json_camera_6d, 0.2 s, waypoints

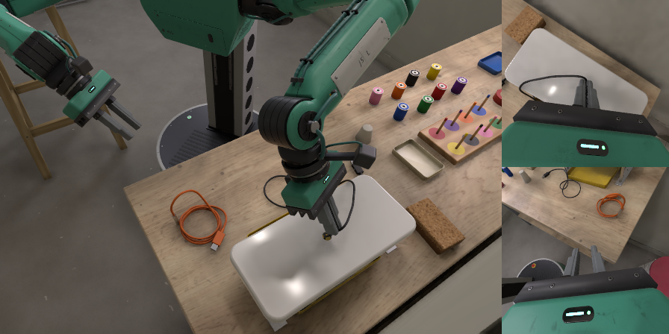R -255 -81 748, 67 61 41, -32 75 -58, 22. L 138 99 596, 40 77 49, -58 63 -52, 2. Camera 664, 3 -62 -78
{"right": {"position": [-0.255, -0.081, 0.748], "rotation": [0.665, -0.259, -0.701, -0.322, 0.747, -0.582], "gripper": 0.022}, "left": {"position": [0.138, 0.099, 0.596], "rotation": [0.713, 0.075, -0.698, -0.577, 0.628, -0.522], "gripper": 0.002}}

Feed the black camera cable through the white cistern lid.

{"right": {"position": [-0.255, -0.080, 0.748], "rotation": [0.665, -0.259, -0.700, -0.322, 0.746, -0.582], "gripper": 0.022}, "left": {"position": [0.137, 0.104, 0.614], "rotation": [0.712, 0.077, -0.698, -0.578, 0.629, -0.520], "gripper": 0.000}}
